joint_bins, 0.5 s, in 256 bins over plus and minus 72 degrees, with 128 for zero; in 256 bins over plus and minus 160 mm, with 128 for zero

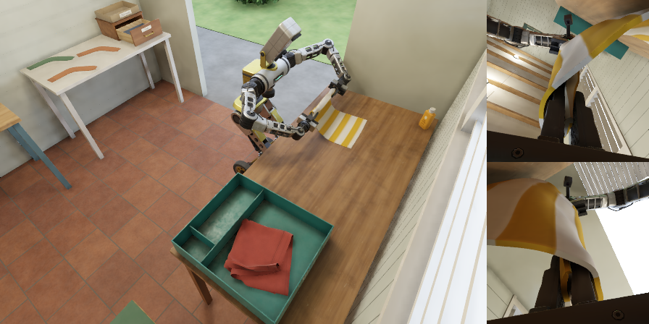R joints 101 58 -121 100 19 54 78, 435 -100 127, -2 100 0, -96 -2 26, 8. L joints 104 62 -124 102 19 56 78, 430 127 127, 2 -100 1, 96 2 -26, 8. Torso joints 235. Base. Camera 944 -1368 1180, -44 51 -74, 79 61 -5

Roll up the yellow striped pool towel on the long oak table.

132 125 122 125 133 130 158 16 128 126 128 126 129 129 162 16 128 128 128 128
